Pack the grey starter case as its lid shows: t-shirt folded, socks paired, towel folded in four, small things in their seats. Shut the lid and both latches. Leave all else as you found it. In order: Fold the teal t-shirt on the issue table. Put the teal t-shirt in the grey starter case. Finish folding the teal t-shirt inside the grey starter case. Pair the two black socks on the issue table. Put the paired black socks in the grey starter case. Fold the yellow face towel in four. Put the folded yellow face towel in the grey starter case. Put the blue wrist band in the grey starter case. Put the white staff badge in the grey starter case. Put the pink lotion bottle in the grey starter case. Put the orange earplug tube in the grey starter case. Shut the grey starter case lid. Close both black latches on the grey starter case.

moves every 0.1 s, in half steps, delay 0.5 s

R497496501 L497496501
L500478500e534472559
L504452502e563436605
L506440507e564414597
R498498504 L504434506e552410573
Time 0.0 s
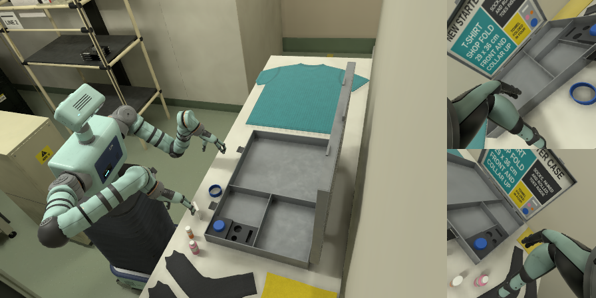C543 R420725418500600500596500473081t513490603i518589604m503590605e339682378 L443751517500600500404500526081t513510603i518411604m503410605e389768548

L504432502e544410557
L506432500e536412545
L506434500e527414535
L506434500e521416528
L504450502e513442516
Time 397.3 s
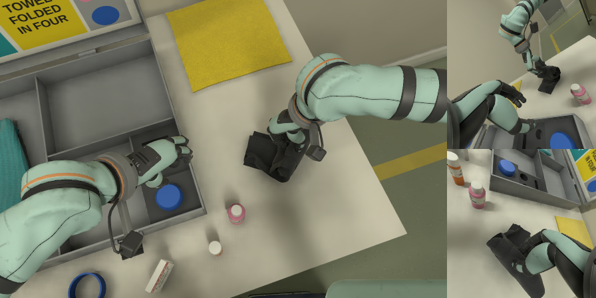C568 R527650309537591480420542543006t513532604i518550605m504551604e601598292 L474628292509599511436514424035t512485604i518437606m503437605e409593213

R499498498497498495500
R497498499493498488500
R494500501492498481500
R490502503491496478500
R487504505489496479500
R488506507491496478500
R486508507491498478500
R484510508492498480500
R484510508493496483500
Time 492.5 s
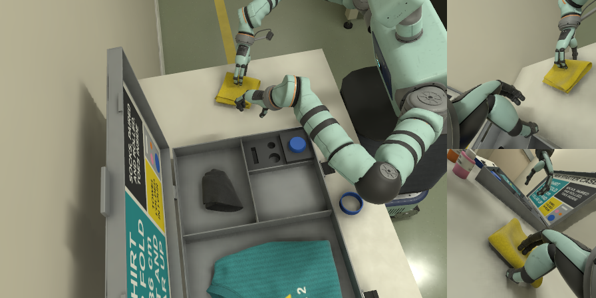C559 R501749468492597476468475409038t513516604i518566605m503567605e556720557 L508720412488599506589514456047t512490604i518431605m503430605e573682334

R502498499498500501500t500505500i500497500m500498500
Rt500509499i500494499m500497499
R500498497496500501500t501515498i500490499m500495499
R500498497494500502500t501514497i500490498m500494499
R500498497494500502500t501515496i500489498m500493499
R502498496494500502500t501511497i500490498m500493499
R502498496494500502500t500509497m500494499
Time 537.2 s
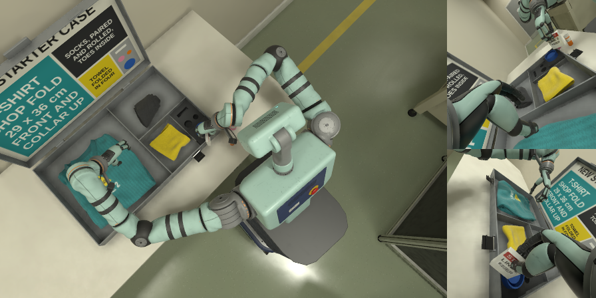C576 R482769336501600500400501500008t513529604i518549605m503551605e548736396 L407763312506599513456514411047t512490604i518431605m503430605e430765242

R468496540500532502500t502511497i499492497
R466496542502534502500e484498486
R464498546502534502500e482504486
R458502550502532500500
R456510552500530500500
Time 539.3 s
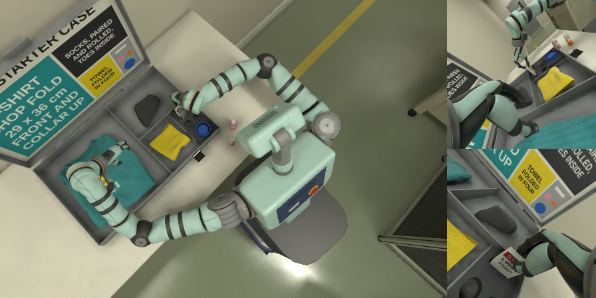C576 R455779368499600500428500569008t513529604i518549605m503551605e539737388 L407763312506599513456514411047t512490604i518431605m503430605e430765242

R504498498500502502500
hold
hold
R502498500
R502500500
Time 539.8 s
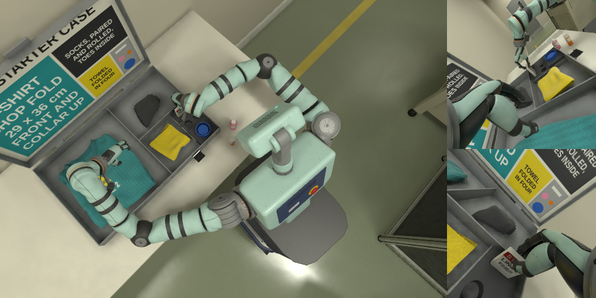C576 R455780368496600502430496572008t513529604i518549605m503551605e539737388 L407763312506599513456514411047t512490604i518431605m503430605e430765242

R502504500
R504508500
R504512500
R502514500
R502518500
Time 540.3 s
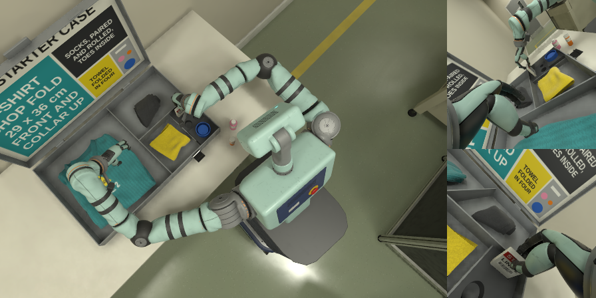C576 R455780368495600502431495572008t513529604i518549605m503551605e539737388 L407763312506599513456514411047t512490604i518431605m503430605e430765242

R504518500
R504516500
R504516500
R504514500
R502512500
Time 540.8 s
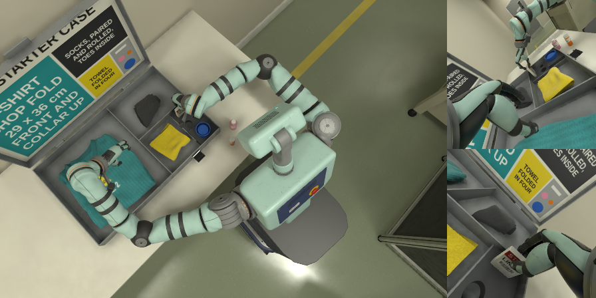C576 R455781368495600502431495572007t513530604i518549605m503550605e538738388 L407763312506599513456514411047t512490604i518431605m503430605e430765242

hold
hold
hold
R504504500
hold
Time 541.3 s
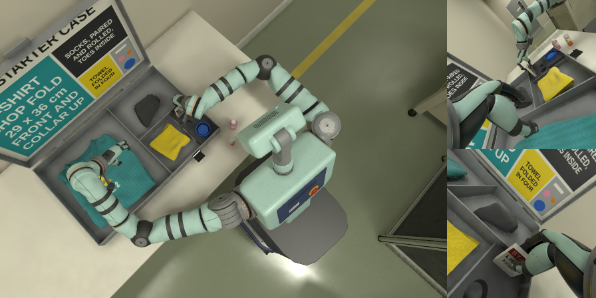C576 R455784368495600502431495572007t513530604i518549605m503550605e538739389 L407763312506599513456514411047t512490604i518431605m503430605e430765242

R504502500t501510496i499491496
R504498500
R504496500
R504494502
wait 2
R504496500
hold
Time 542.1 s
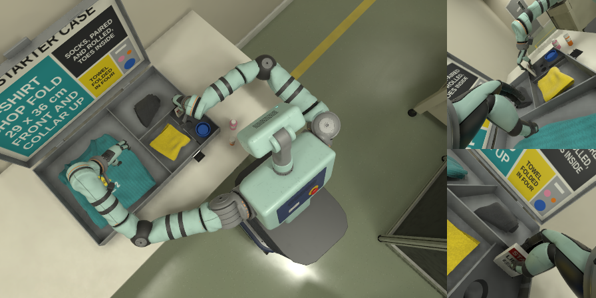C576 R455784368495600502431495572008t513529604i517549605m503550604e538739389 L407763312506599513456514411047t512490604i518431605m503430605e430765242

hold
R502498502
hold
R502500500
R502502500
R502502500
R504502498
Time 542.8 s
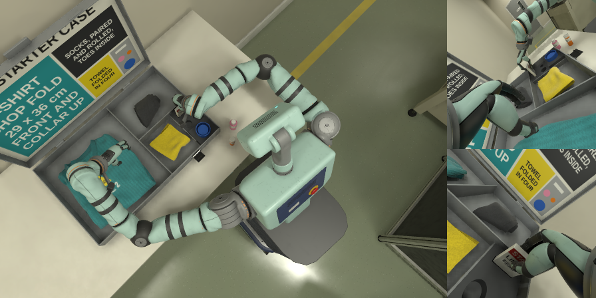C576 R455784368495600502431495572008t513529604i517548605m503550604e539739389 L407763312506599513456514411047t512490604i518431605m503430605e430765242

R504502498
hold
R502498500
hold
hold
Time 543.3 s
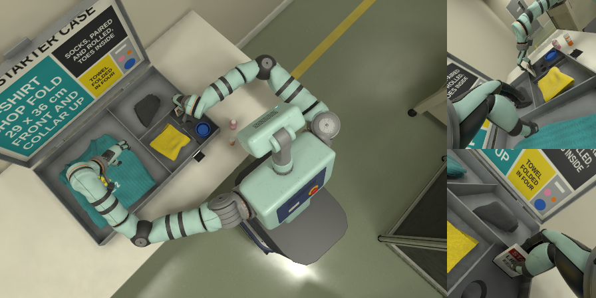C576 R455785369495600502431495572008t513529604i517548605m503550604e538740389 L407763312506599513456514411047t512490604i518431605m503430605e430765242

R504500500
R504502500
R504504500
R502506500t500511496i500492497
R502508500
R504508500
R504506498
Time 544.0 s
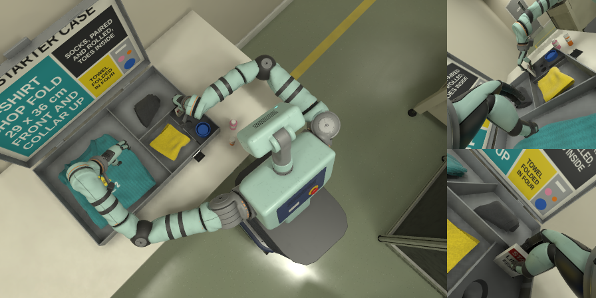C576 R455786369495600502431495572008t513529604i517548605m503550604e538740389 L407763312506599513456514411047t512490604i518431605m503430605e430765242

R504506500
R504504500
R502502500
hold
hold
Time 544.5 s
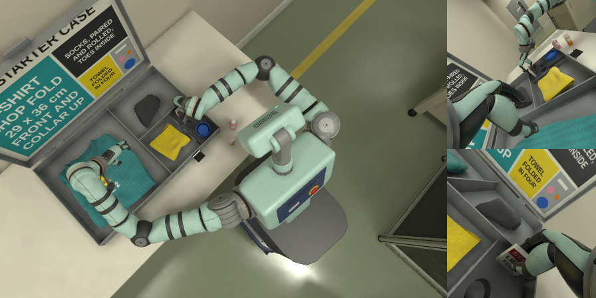C576 R455789369495600502431495572008t513529604i518548605m503550605e538742389 L407763312506599513456514411047t512490604i518431605m503430605e430765242

hold
hold
hold
hold
Rt501508498i499494498
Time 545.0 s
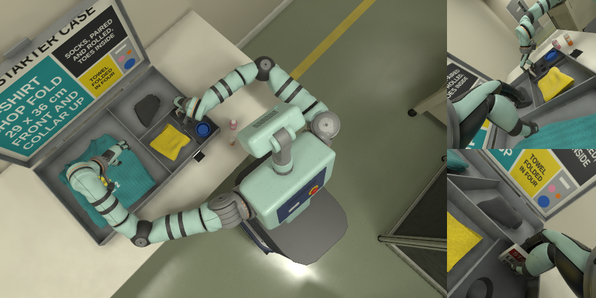C576 R455790369495600502431495572008t512529604i518548605m503550605e538743389 L407763312506599513456514411047t512490604i518431605m503430605e430765242

Rt500503500i500498500m500499500
Rt500499500i500501500m500501500
Rt500499500i500501500m500502500
Rt500498500i500502500m500502500
Ri500502500m500502500
hold
hold
Rt500498500i500503500m500502500
Rt500496500i500505500m500504500
Rt501496500i500505500
Rt501497500
Rt500497500i500503500m500502500
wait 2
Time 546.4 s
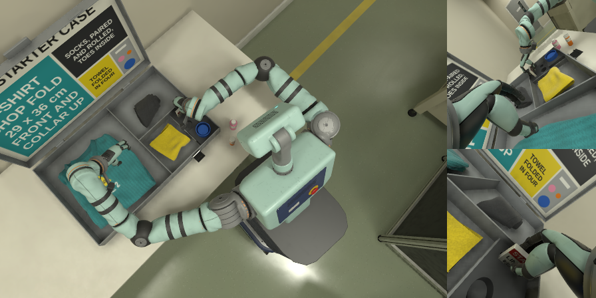C576 R455791369495600502431495572016t512525604i518553605m503554605e538743389 L407763312506599513456514411047t512490604i518431605m503430605e430765242

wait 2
R504480500m500501500
R504460500t500498500i500502500m500502500
R508444498500496500500
R514438496500490500500t500497500i500503500m500503500
R526454494500482498500
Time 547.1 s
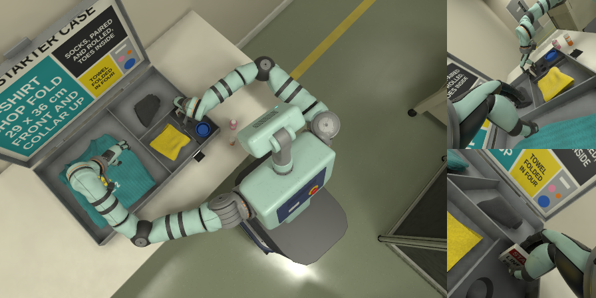C576 R455791369495600502431495572026t512520604i518559605m503558605e538743389 L407763312506599513456514411047t512490604i518431605m503430605e430765242

R536474494500472496500t500497500
R540486494498468496500
R542490492498468496500i500502500m500502500
R542492490500468496500
R544494490500468496500t501498500i500502500m500502500
